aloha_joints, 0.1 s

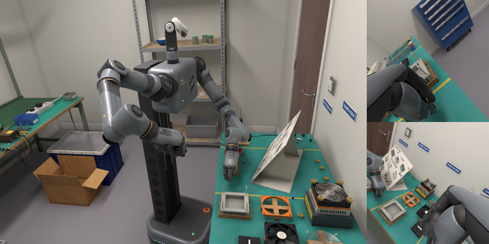R joints 36 128 -77 75 -2 79 89, 360 -598 430, -3 20 -98, 82 56 9, 0, tips 24 44 81, 23 47 124, 6 44 75, -13 40 67. L joints 31 10 -53 75 -129 48 148, 414 -191 55, 3 -9 -100, -20 97 -9, 1, tips 17 -39 123, 24 -55 124, 6 -57 124, -13 -41 59. Torso joints 764. Base. Camera 748 -1235 910, -43 79 -44, 89 44 -8
[0.540, 0.170, -0.927, 1.315, -2.251, 0.831, 2.576, 0.01, 0.017, -0.039, 0.123, 0.024, -0.055, 0.124, 0.006, -0.057, 0.124, -0.013, -0.041, 0.059, 0.632, 2.239, -1.349, 1.316, -0.043, 1.385, 1.560, 0.00, 0.024, 0.044, 0.081, 0.023, 0.047, 0.124, 0.006, 0.044, 0.075, -0.013, 0.040, 0.067, 0.764, 0.000, 0.000, 0.000]

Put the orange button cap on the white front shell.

[0.539, 0.172, -0.926, 1.316, -2.249, 0.831, 2.575, 0.00, 0.018, -0.046, 0.121, 0.024, -0.052, 0.124, 0.006, -0.054, 0.123, -0.013, -0.042, 0.058, 0.632, 2.239, -1.349, 1.317, -0.043, 1.384, 1.560, 0.00, 0.024, 0.044, 0.080, 0.024, 0.047, 0.124, 0.006, 0.044, 0.076, -0.013, 0.040, 0.068, 0.764, 0.000, 0.000, 0.000]
